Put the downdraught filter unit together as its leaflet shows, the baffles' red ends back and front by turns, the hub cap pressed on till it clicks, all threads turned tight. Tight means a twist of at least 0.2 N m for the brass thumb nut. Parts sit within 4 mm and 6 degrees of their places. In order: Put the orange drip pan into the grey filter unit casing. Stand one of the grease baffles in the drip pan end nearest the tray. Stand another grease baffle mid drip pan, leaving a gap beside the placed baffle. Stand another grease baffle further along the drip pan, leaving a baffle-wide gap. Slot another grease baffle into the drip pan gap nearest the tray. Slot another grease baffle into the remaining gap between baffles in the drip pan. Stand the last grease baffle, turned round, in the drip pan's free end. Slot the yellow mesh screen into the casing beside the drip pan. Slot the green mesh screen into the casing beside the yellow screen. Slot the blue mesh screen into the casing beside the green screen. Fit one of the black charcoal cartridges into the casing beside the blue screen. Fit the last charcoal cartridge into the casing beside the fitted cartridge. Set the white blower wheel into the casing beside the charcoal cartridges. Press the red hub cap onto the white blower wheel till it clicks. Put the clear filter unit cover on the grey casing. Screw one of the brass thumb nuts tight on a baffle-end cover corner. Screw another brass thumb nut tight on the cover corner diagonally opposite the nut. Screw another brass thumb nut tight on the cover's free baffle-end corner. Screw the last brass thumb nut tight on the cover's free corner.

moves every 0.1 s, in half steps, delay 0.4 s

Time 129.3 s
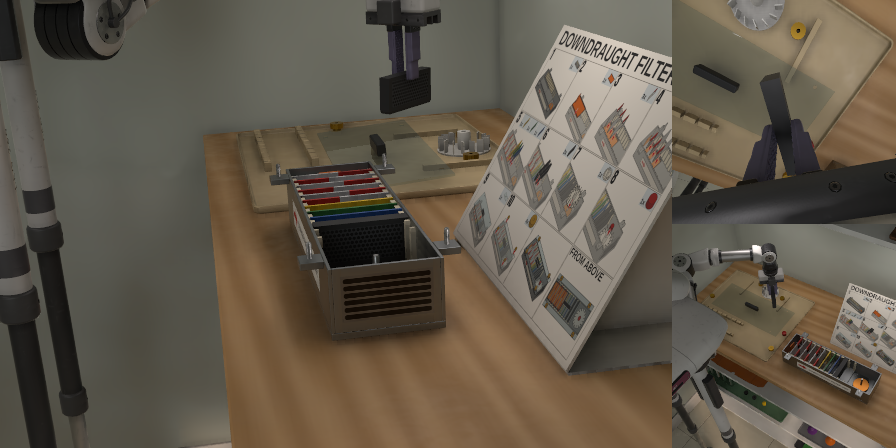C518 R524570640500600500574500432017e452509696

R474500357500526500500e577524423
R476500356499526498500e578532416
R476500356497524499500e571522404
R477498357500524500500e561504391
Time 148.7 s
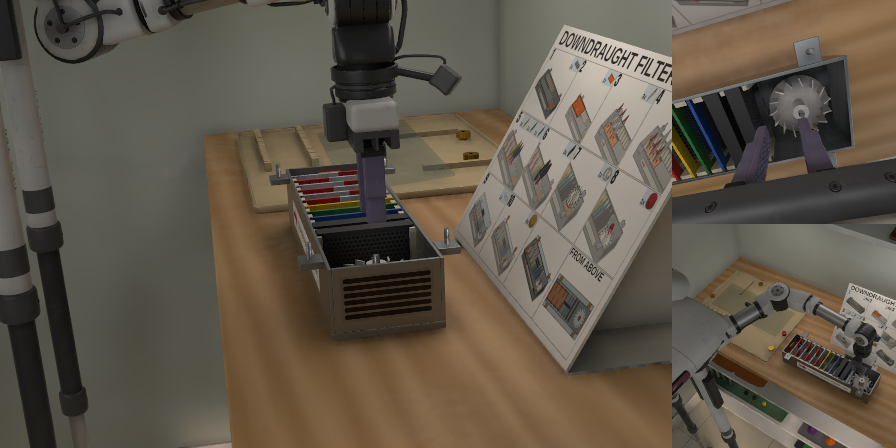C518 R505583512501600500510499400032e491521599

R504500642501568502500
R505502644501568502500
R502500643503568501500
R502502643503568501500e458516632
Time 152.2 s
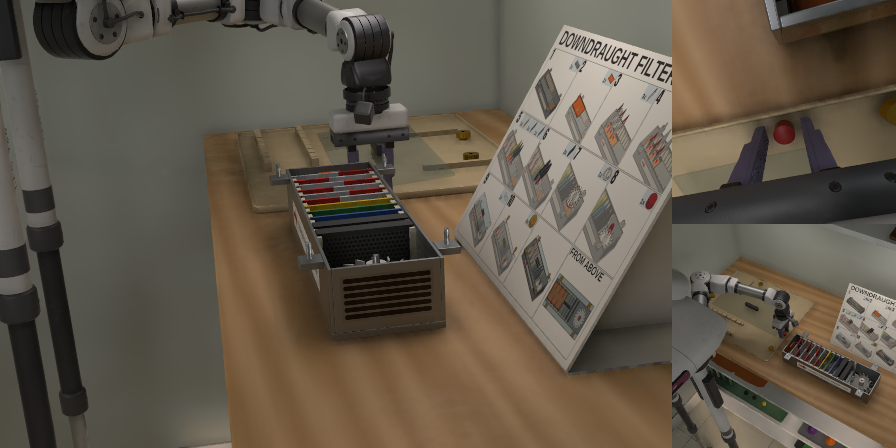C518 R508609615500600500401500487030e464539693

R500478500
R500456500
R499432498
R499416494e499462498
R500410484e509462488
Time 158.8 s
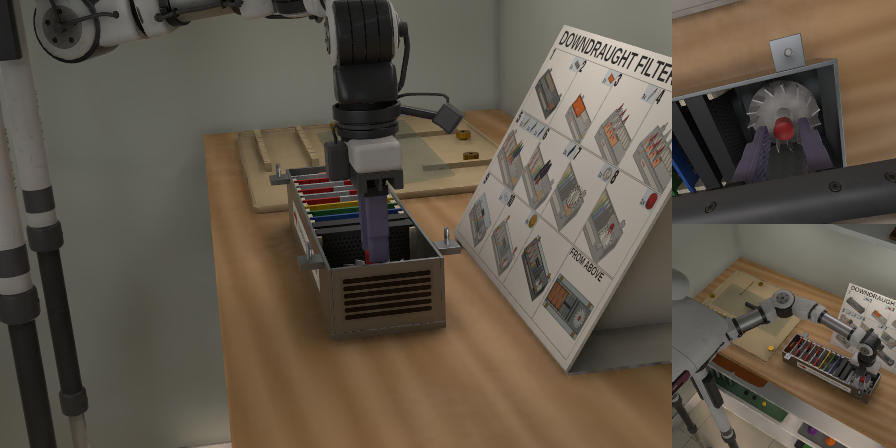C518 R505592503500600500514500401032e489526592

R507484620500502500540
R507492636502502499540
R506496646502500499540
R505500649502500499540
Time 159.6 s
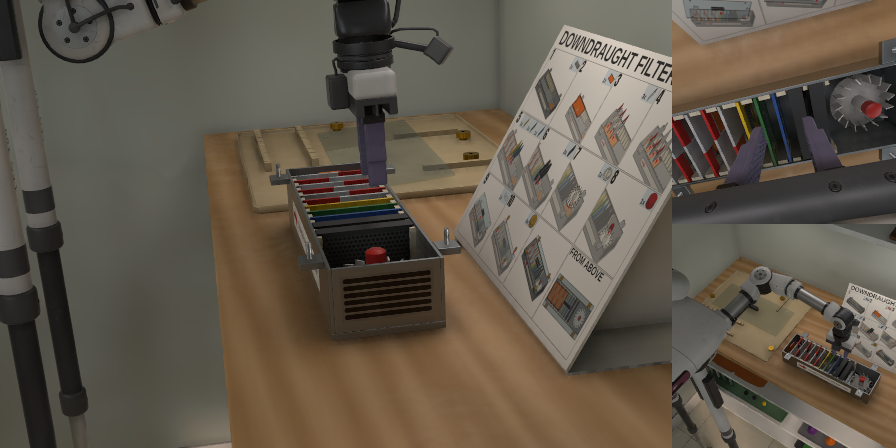C518 R507580538502600500514500401049e493516624

R505500649502500499500
R505500649e433504625
R505502649502500499500
R508502649
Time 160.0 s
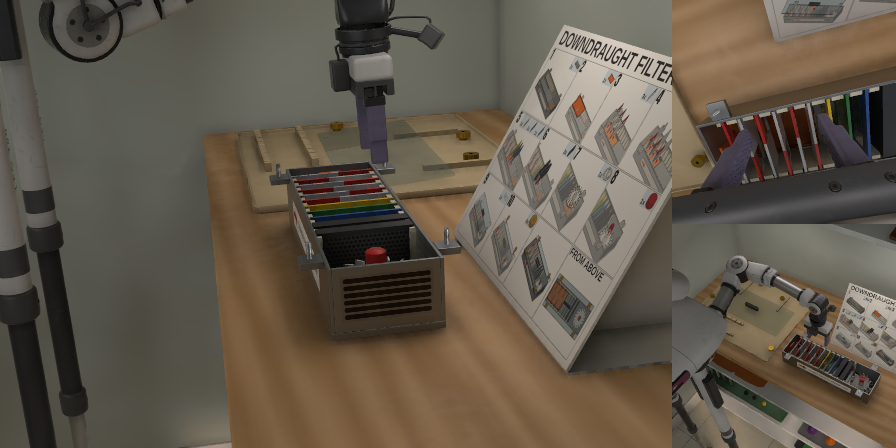C518 R508580567503600501513500401076e488513652

R507502647502500499500
R506500646502502499500
R506500646
R505500649502500499500
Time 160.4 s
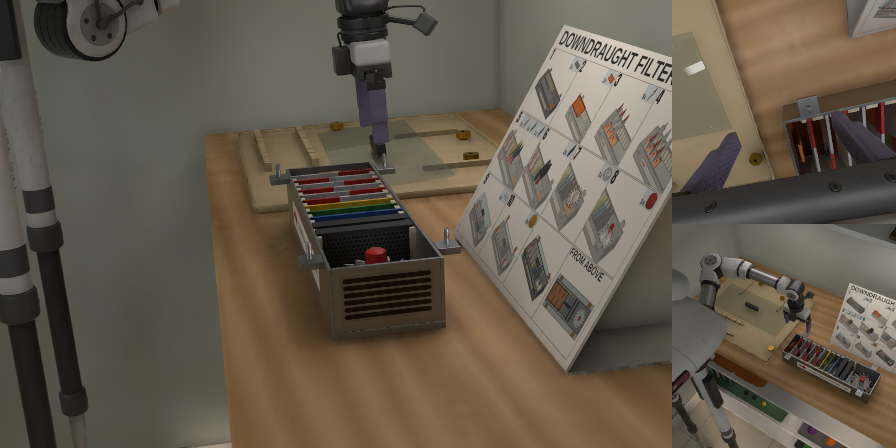C518 R509580597504600501512500401100e475513677

R505500649501500497500
R505500649e405520552
R507504647502500499500e414520543
R506510639503500498500e426522533
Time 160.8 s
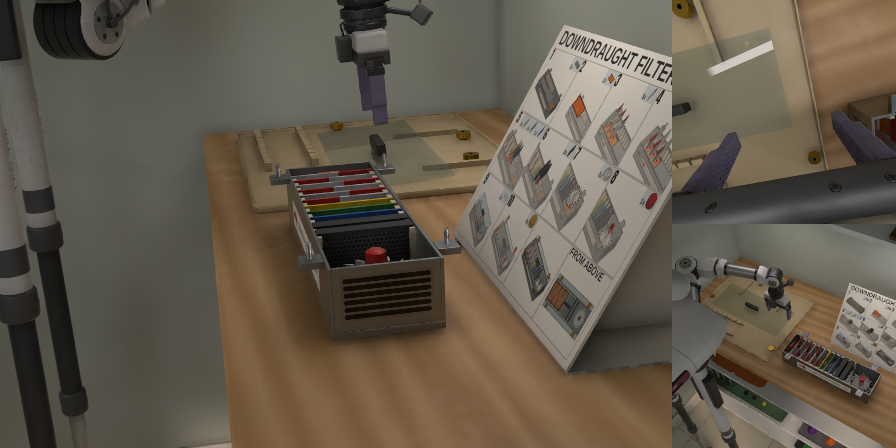C518 R511580626505600501512500401100e456515696

R504518623
R504528596
R503536563
R502534534
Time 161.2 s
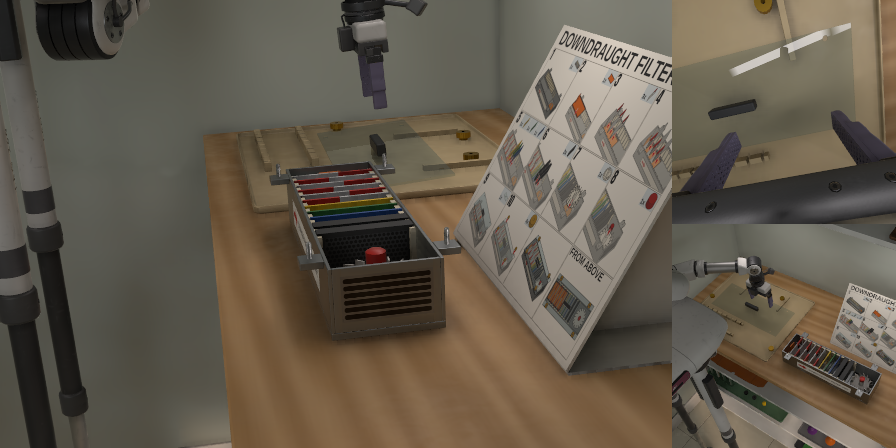C518 R512581656507600501511500401100e437519707

R501522513
hold
hold
R499500498
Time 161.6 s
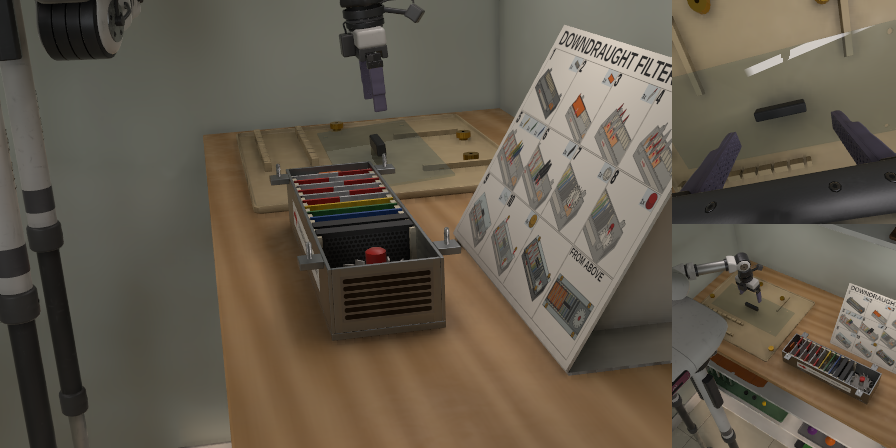C518 R513587673507600501511501401100e427523711

hold
hold
R500512500
R501526502
R501548502498500501500
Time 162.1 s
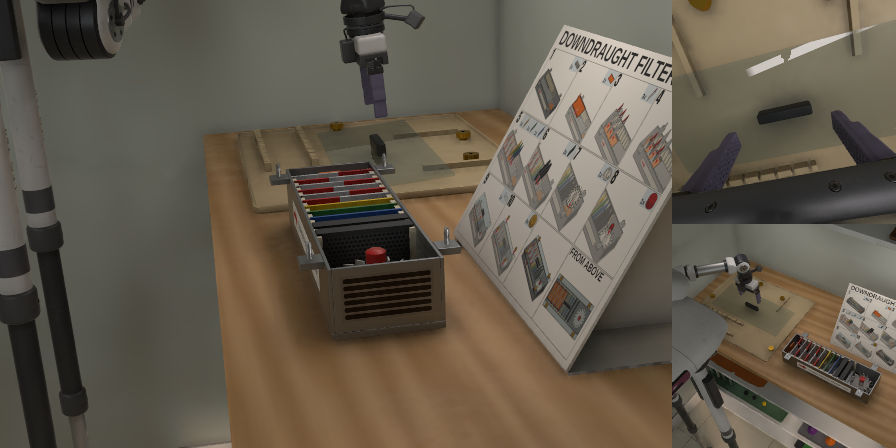C518 R513588674507600502511501401100e427524711

R501558502
R501560502498500501500
R500550500
R500538500
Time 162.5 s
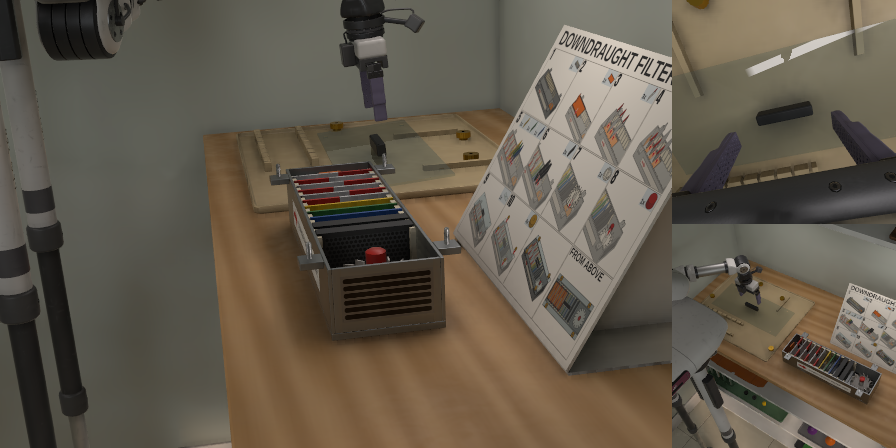C518 R513591674507600502511501401100e427525712

R500528500
R500516500
hold
hold
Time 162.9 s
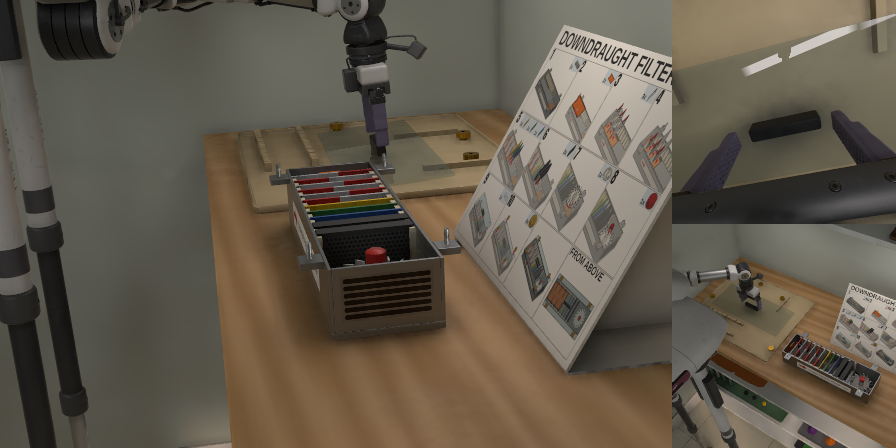C518 R513602674507600501511500401100e428531712

hold
R500500500500500500460
R500500500500500500460
R500500500500500500460
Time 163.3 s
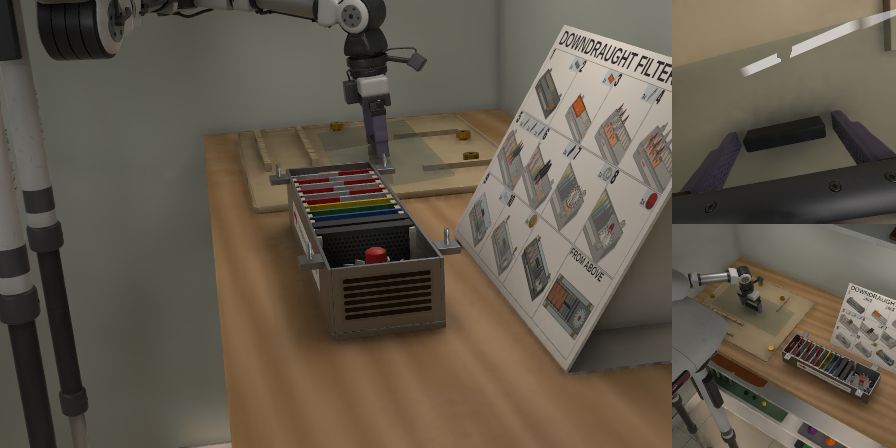C518 R513606674507600501511500401100e428533712

hold
R500500500500500500460
R500500500500500500460
R500500500500500500490
R500500500500500500490
R500500500500500500490
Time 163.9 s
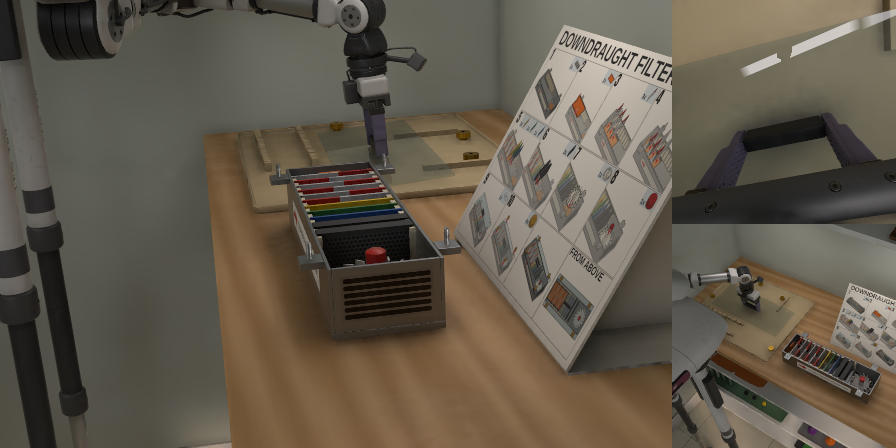C518 R513606674507600501511500401080e428533712

hold
R500492500
R500476500
R500450500
R500424500
R499406491
R499404475
R496418446
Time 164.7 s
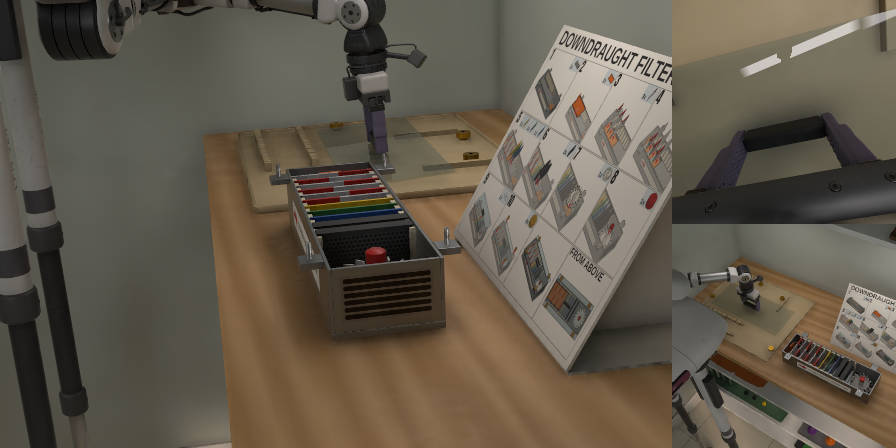C518 R513603674506600501511500401080e428532712

R493438415
R491460384499500503500
R489476365e568484473
R487490354499500503500e580488466
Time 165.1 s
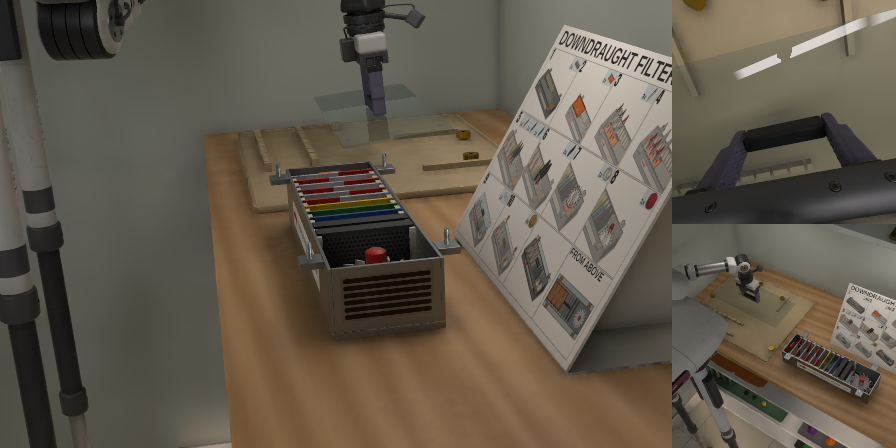C518 R513586671507600501512500401080e427524711

R485496350e587484455
R485498350499500503500
R485498350
R488498351
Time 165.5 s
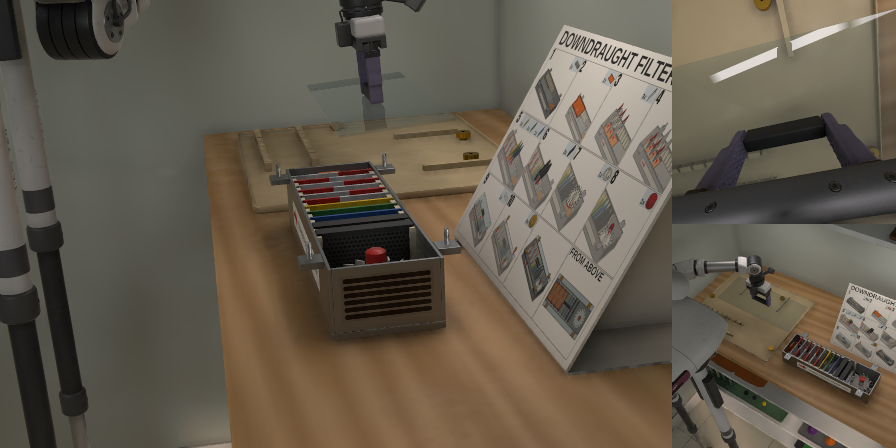C518 R511579648505600501512500401080e437517707

R486498349497500502500
R486498349
R488498351498500504500
R486498352
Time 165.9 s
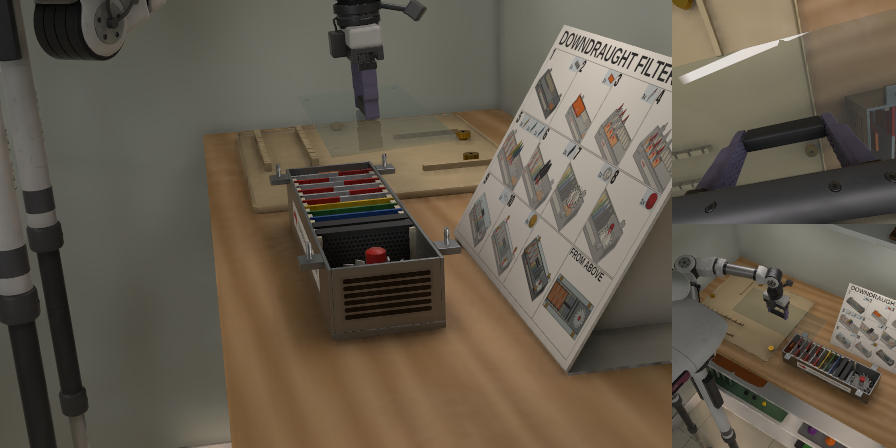C518 R508578618504600501513501401080e455513696

R485498350e576502377
R485498350498500501500
R488498351
R488498360498500501500
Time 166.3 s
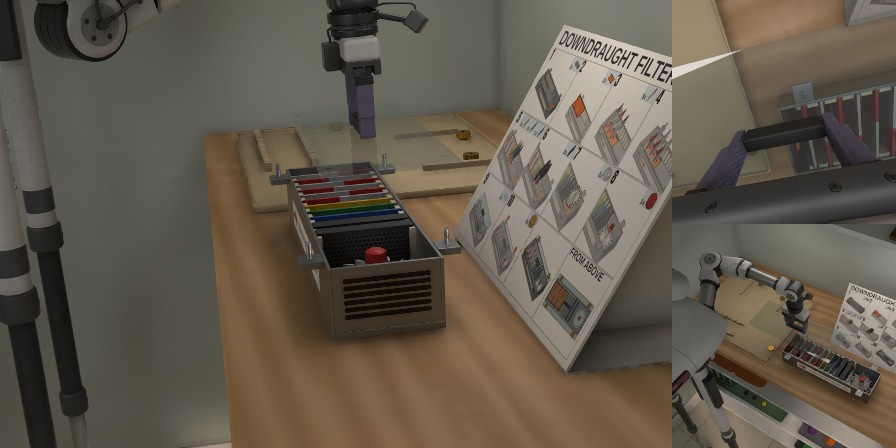C518 R505579588502600501513500401080e474511677

R489500376498500501500
R492504405
R496510439
R499512471
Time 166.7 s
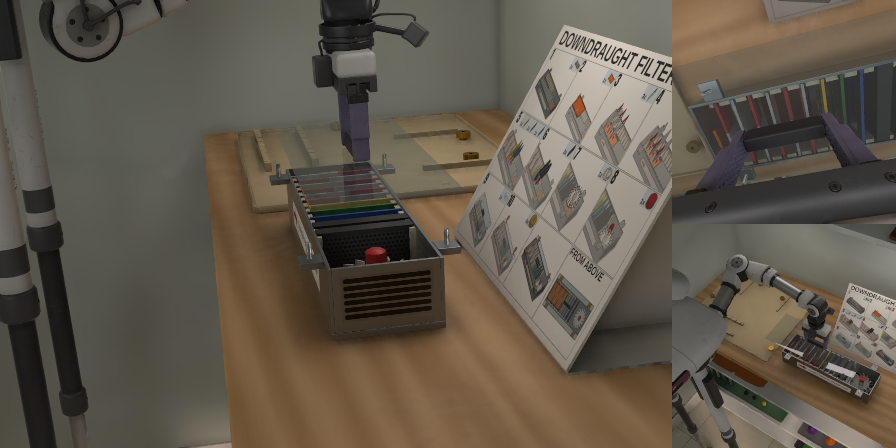C518 R502579558500600501514501401080e488511651

R501508490
hold
hold
hold
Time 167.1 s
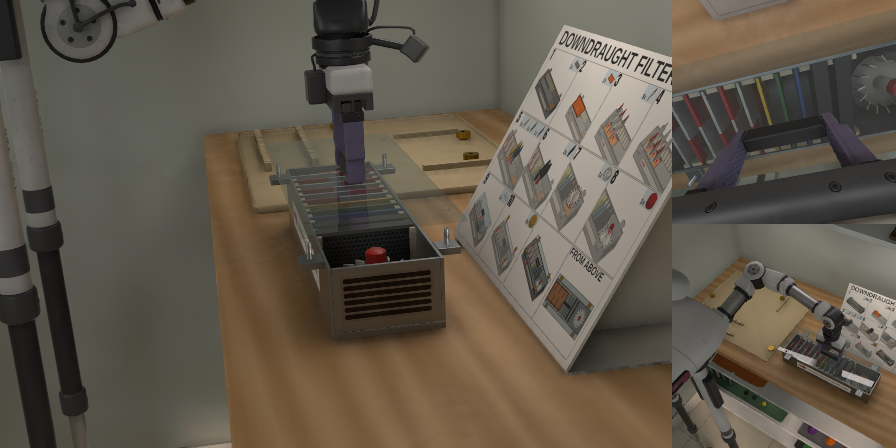C518 R500580541500600500514500401080e492512632

R499500503
R498504501
R498508501
R500510500
R500510500
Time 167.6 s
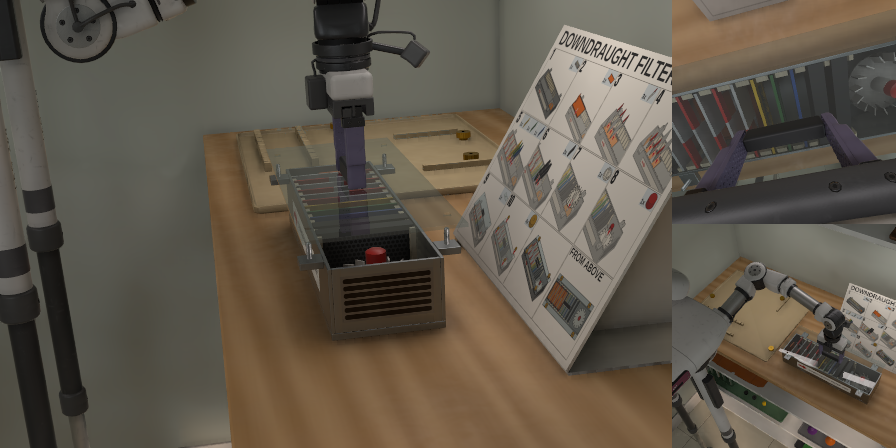C518 R500581540500600500514500401080e492513630

R500510500
R500510500
R500510500
R500510500
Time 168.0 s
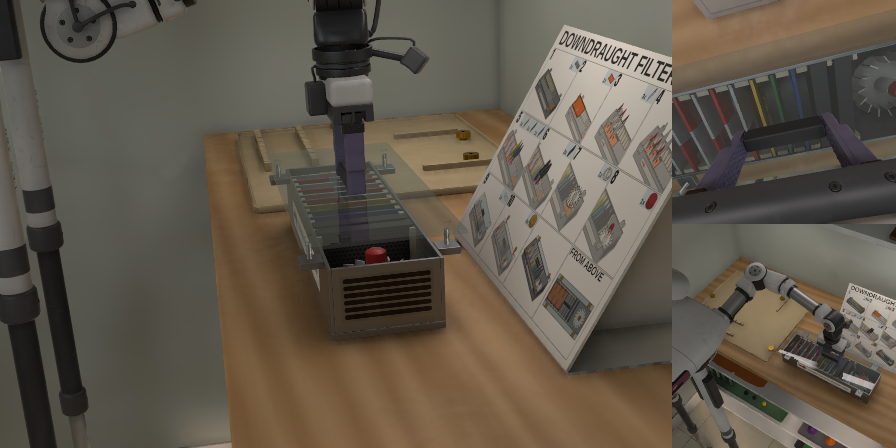C518 R500583541500600500514500401080e492514631

R500510500
R500510500
R498510501
R498510501
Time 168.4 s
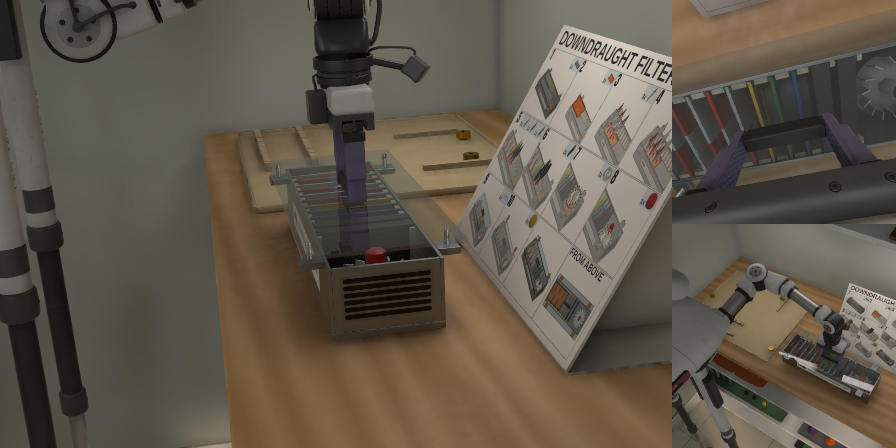C518 R500586541500600500514500401080e493515630

R500506500
R500498500
hold
hold
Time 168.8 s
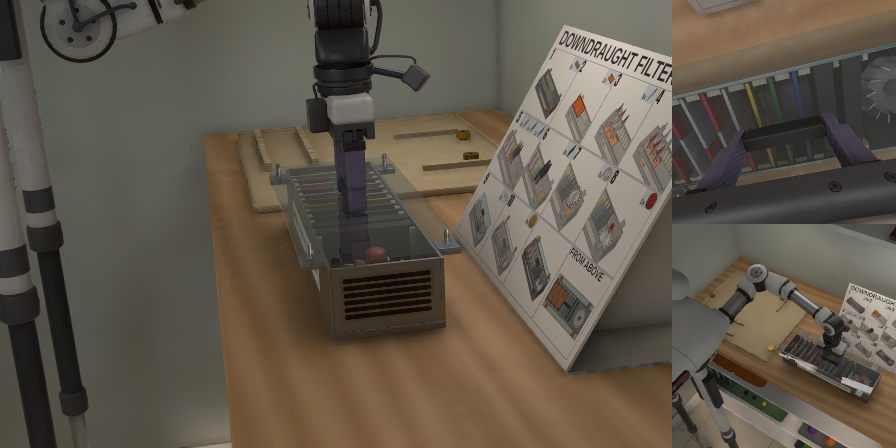C518 R500588541500600500514501401080e493516630

hold
hold
hold
R500500500500500500512
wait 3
R502498499
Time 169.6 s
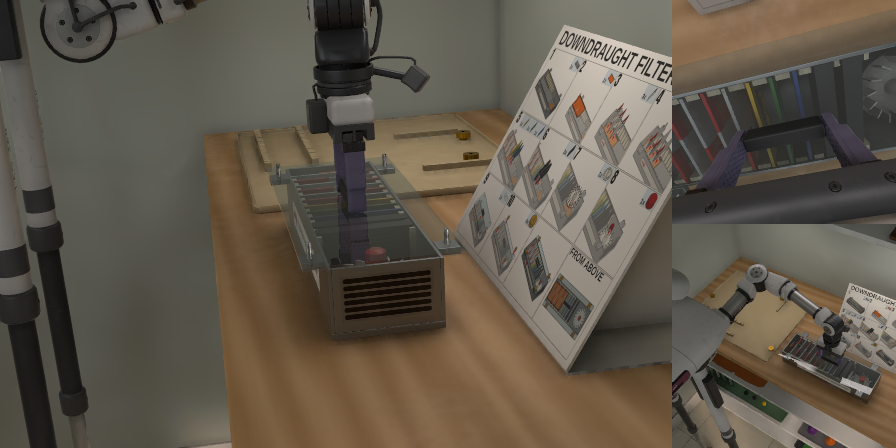C518 R500588541500600500514500401080e493516630

R502486499
R500472500
R498456501
R497448507
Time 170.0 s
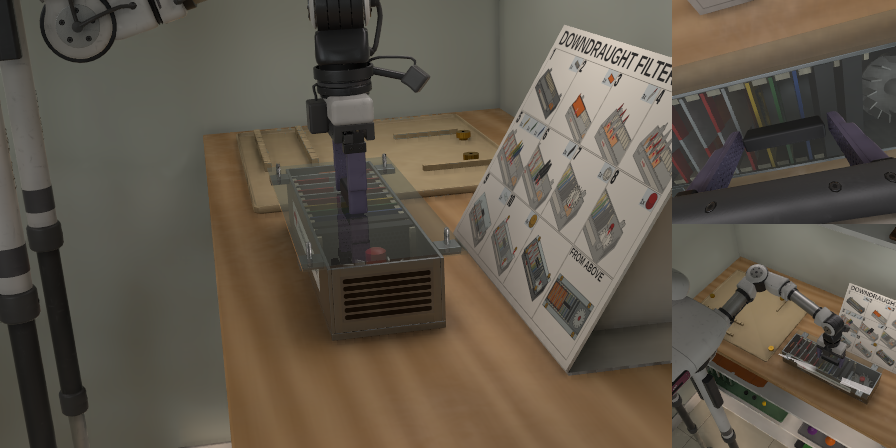C518 R500588541500600500514500401092e493516630

R491454528500502500500
R486468558500508500460
R479482578500528500460
R477490586500554500460
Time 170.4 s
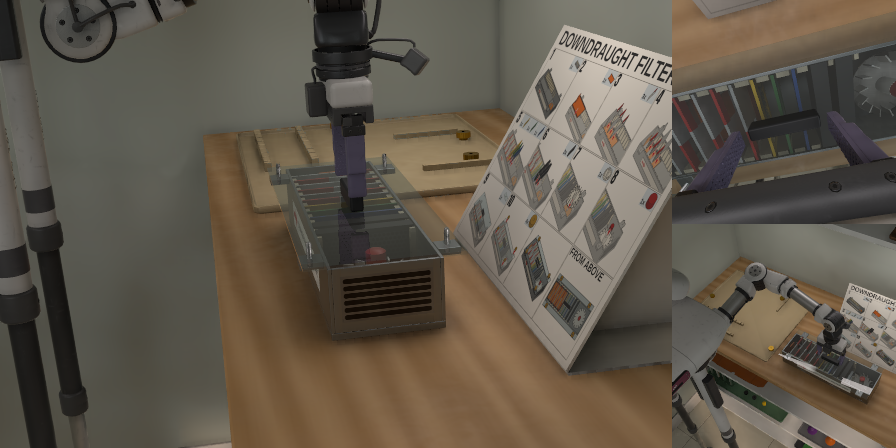C518 R500582541500600500514500401092e492514630

R475494590500570500500
R473496595501576502460
R473500598503578501500
R473502598503578501500e466528595
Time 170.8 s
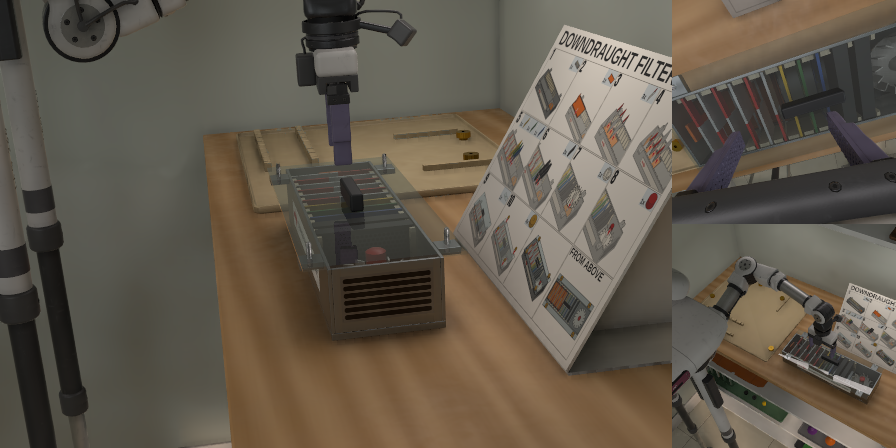C518 R497576552500600500501500400088e490510640

R473502595501578502500e461532594
R473502595501578502500e455536592
R474506597501578502500
R473512595503578501500
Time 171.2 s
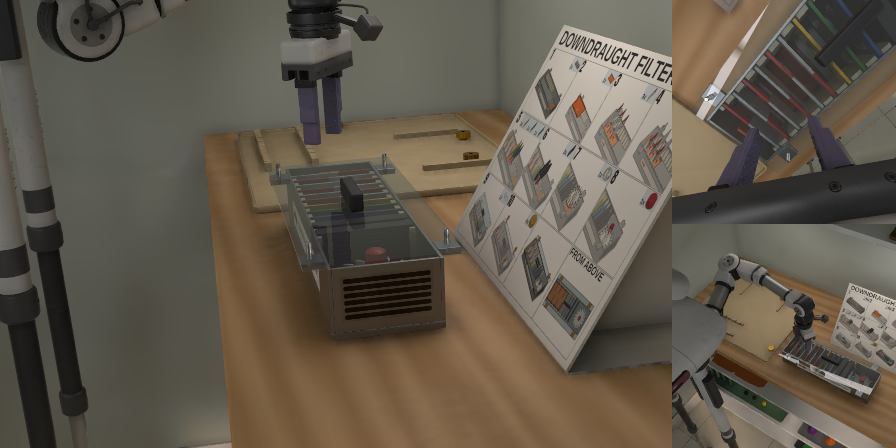C518 R491575571501600500450500413045e485512659

R475522590503572501500
R477532582500562500500
R481548572500540500500
R485564560
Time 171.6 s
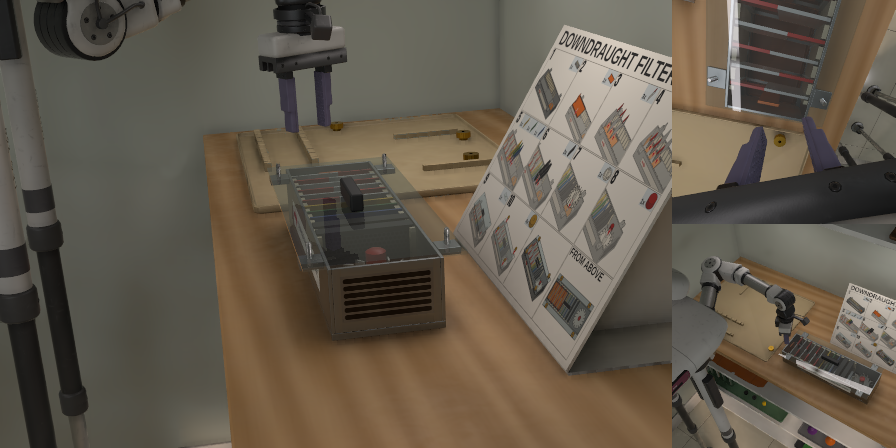C518 R486576591500600500413500451041e476519678

R489568539
R495562519501500502500
R499540505
R499520503
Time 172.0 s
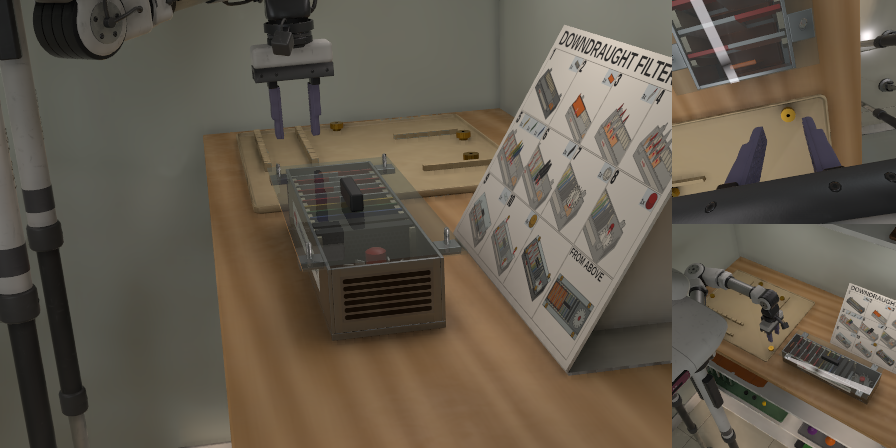C518 R482584607501600500401500486041e463528694

R500504500
hold
hold
hold
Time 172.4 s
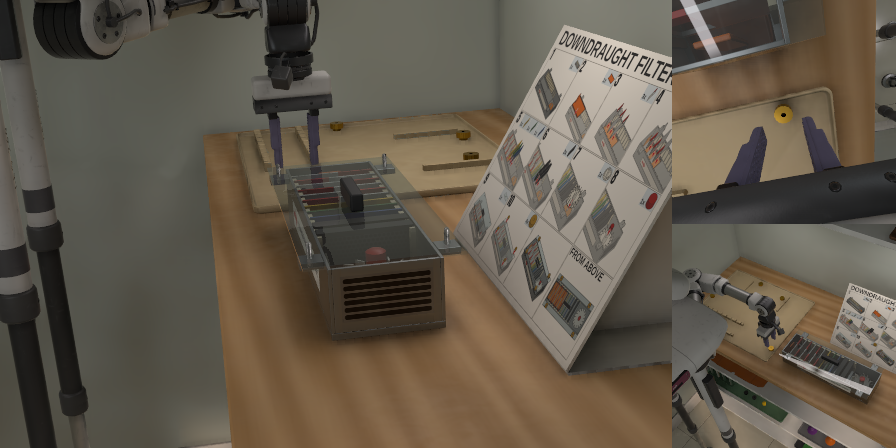C518 R481594610500600500401500486041e458534698

R500514500
R501530502e500520500
R501548502e501532502
R501554502
R500550500
R500540500
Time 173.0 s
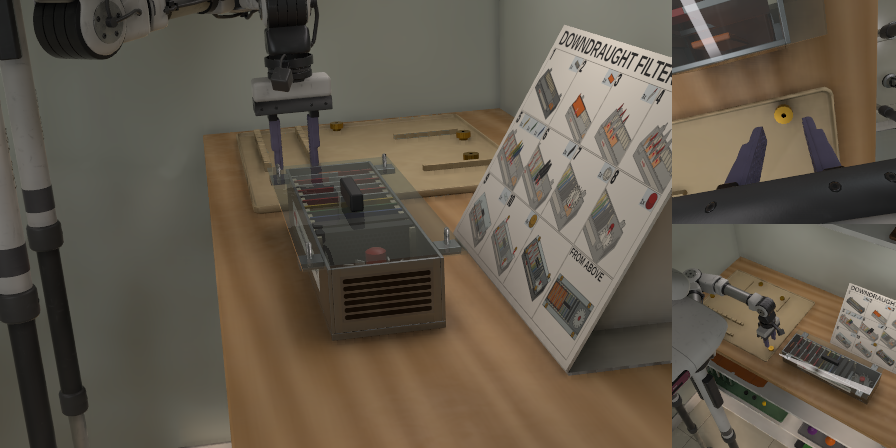C518 R481595610500600500401500486041e458534698

R500520500
hold
hold
R500500500
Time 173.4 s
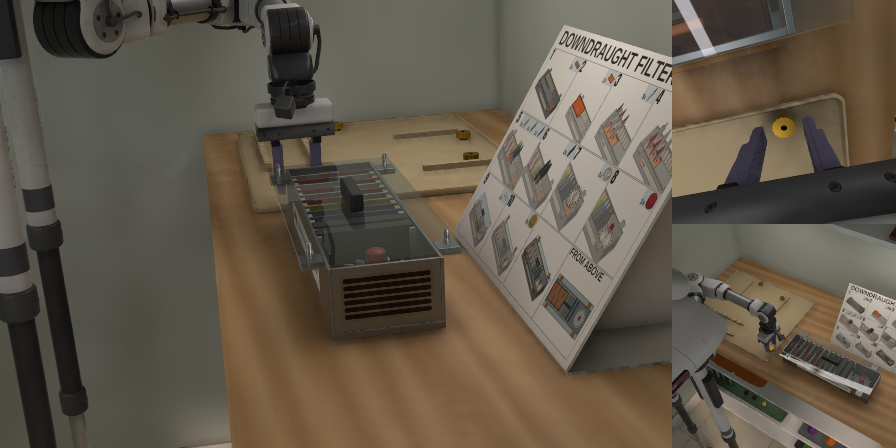C518 R481605611500600500401500486041e458540698

hold
R500500500500500500460
hold
hold
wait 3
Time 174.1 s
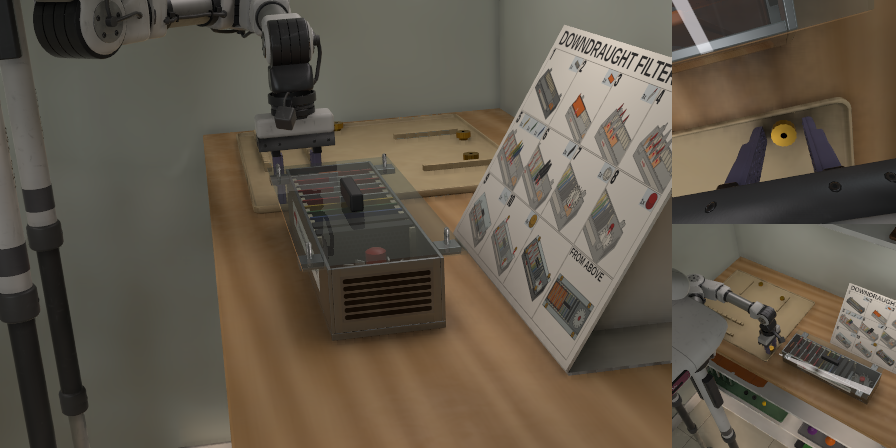C518 R481608611500600500401500486041e458542698

R500494500
R500482500
R500460500
R500436500
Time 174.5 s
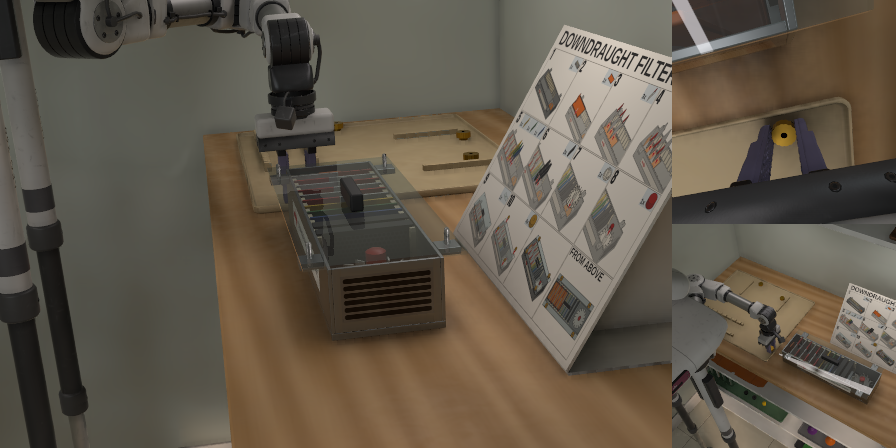C518 R481608611500600500401500486025e458542698

R499418498
R499412494
R497416479500498500500
R495424456500492500500
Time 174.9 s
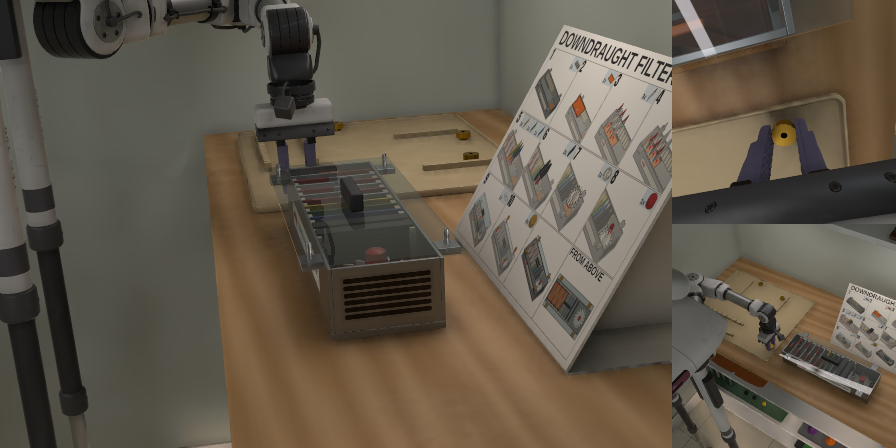C518 R481602611500600500401500486025e458540698

R489442432500482500500
R486468410500474500500
R483488398500470500500
R485500397498472501500e576484405
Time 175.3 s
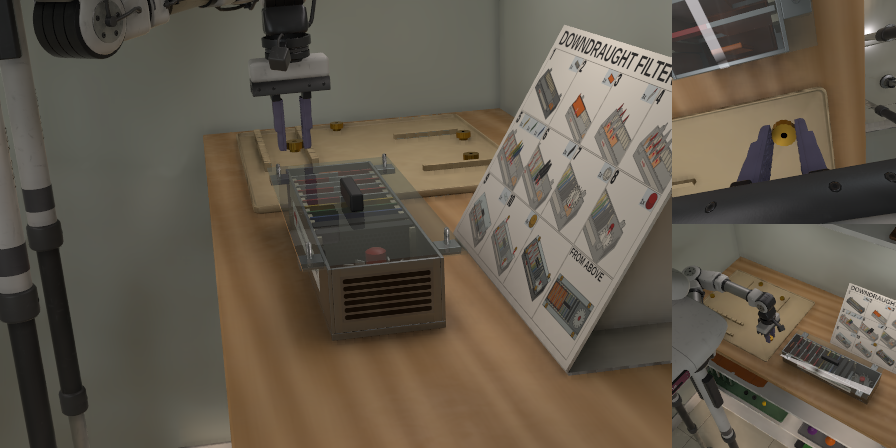C518 R480585608500600500401500485025e459531697

R487508417498478501500
R490516445
R495516473
R498512489
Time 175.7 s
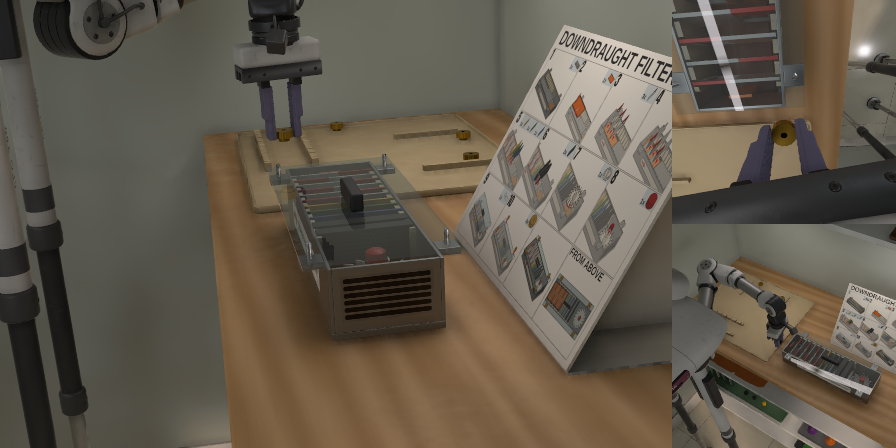C518 R478579590500600501405500468025e473522683

R501506497
hold
hold
hold
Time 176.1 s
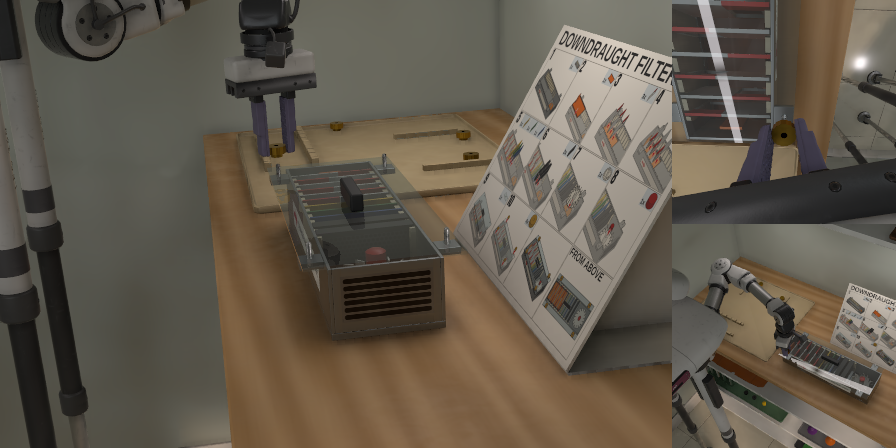C518 R476582580500600500408500461025e482521671

R500502500
R500506500
R500510500
R500512500
R500512500
R500512500
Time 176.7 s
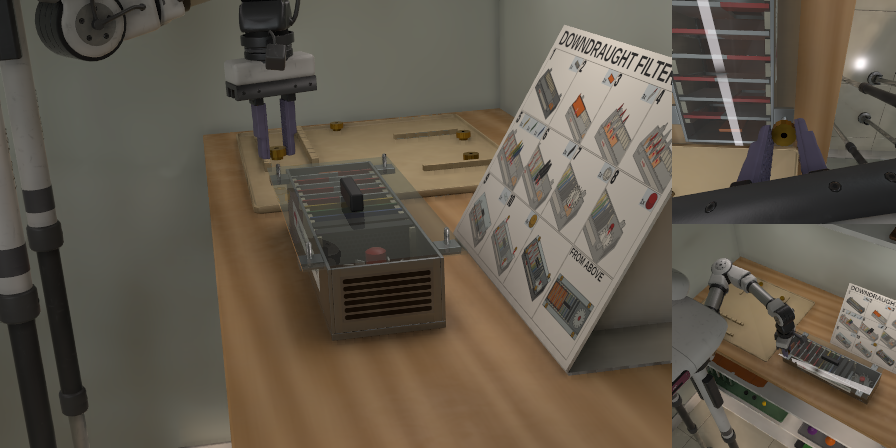C518 R476583580500600500408500461025e482522671

R500512500
R500514500
R500512500
R500508500
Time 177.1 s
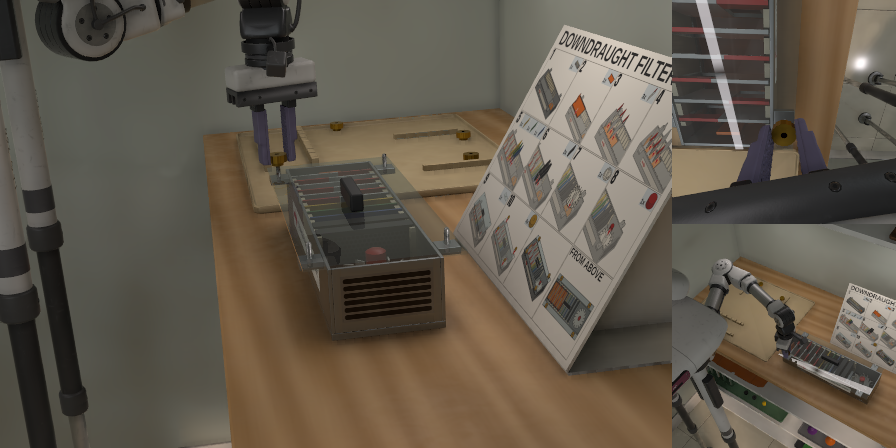C518 R476585580500600500408500461025e482523670

R500500500
hold
hold
hold
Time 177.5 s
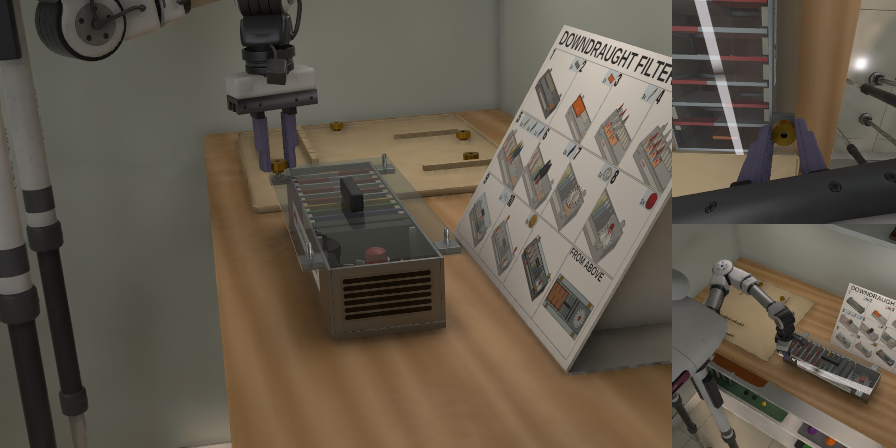C518 R476587580500600500408500461025e482524670

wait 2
R500500500500528500500
R500500500500558500500
R500500500500588500500
R500500500500606500500
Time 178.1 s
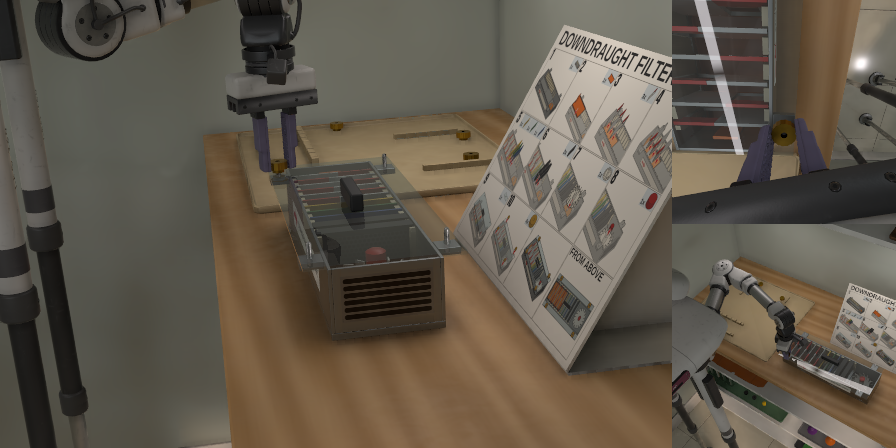C518 R476587580500600500408500461025e482524670

R500500500502618499500
R500500500502620499500
R500500500500620500500
R500500500500620500500e503526501
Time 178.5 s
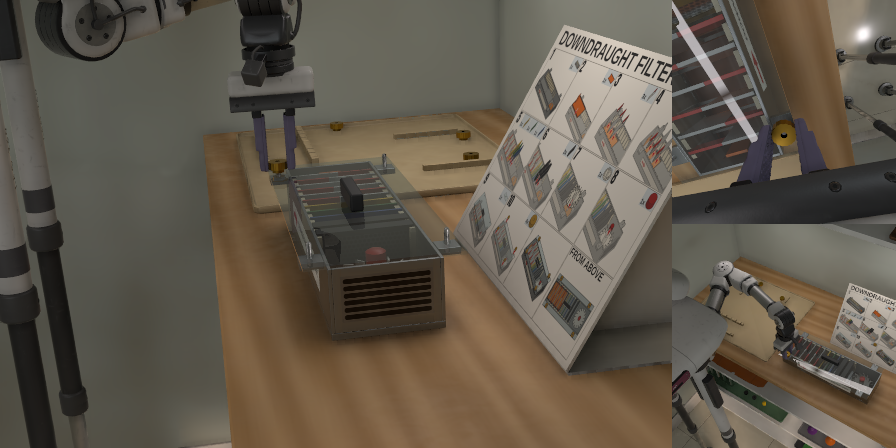C518 R476587580500600500400500504025e483526670

R500500500500620500500
R500500500500620500500
R500500500500618500500
R500500500502618499500
